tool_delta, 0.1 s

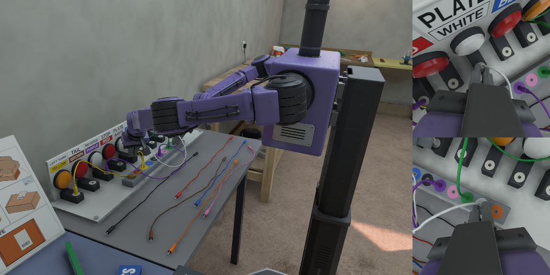R -113 574 1289, -54 84 -10, -19 -1 98, 9. L -278 574 1149, -25 84 48, 89 1 46, 8. Base. Camera 634, 2 40 92, 100 -4 0

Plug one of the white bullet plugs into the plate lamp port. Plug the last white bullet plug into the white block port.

R489500521501491500491 L490500519499492500492 B500500500
